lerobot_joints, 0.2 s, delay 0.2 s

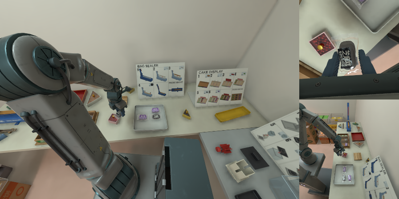R joints 29 16 -53 130 18 42 32, 144 -346 160, -1 0 -100, -82 57 1, 38. Torso joints 530. Base. Head -86 46. Camera -71 70 723, 5 -70 -72, -100 -7 0
{"j1.pos": 28.6, "j2.pos": 15.5, "j3.pos": -52.7, "j4.pos": 130.2, "j5.pos": 17.5, "j6.pos": 41.6, "j7.pos": 31.6, "grip.pos": 34, "t1.pos": 530.2, "forward.pos": 0.0, "left.pos": 0.0, "turn_left.pos": 0.0, "pan.pos": -85.8, "tilt.pos": 45.8}

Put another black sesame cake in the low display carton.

{"j1.pos": 24.9, "j2.pos": 17.1, "j3.pos": -41.0, "j4.pos": 125.4, "j5.pos": 15.9, "j6.pos": 42.8, "j7.pos": 15.5, "grip.pos": 33, "t1.pos": 530.2, "forward.pos": 0.1, "left.pos": 0.0, "turn_left.pos": 0.0, "pan.pos": -85.8, "tilt.pos": 45.8}
